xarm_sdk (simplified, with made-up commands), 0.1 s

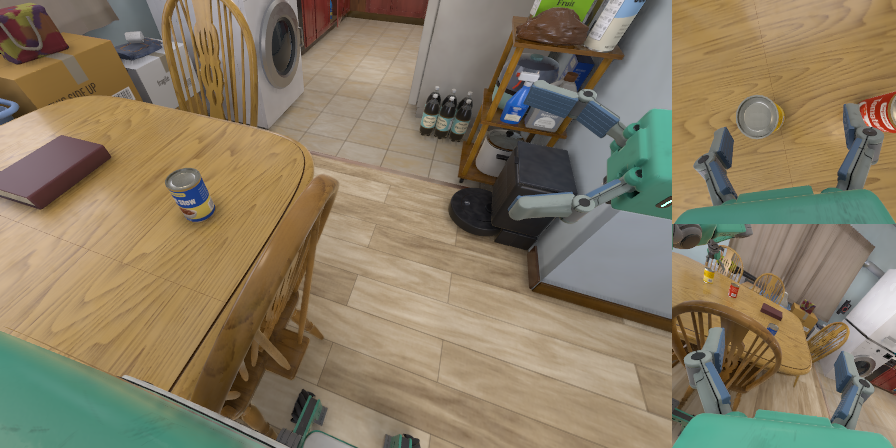R 390 -55 1142, 3 100 -7, 96 -1 28, 116. L -155 955 930, 2 52 -85, 100 -3 0, 116. Base. Head 20 50. Camera 113 30 1302, 60 22 -77, 34 -94 0
right.set_servo_cartesian([390.4, -54.6, 1141.8, 104.4, -73.2, 164.3])
right.set_gripper_position(850)
left.set_servo_cartesian([-154.9, 954.9, 930.4, 179.8, -31.3, 88.3])
left.set_gripper_position(850)
base.move(0.0, 0.0, 0.0)
head.move(20.0, 50.1)

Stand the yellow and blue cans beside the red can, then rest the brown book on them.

right.set_servo_cartesian([390.3, -54.6, 1142.0, 104.1, -73.2, 164.6])
left.set_servo_cartesian([-193.1, 946.0, 924.7, 179.9, -31.3, 91.8])
head.move(20.2, 50.0)
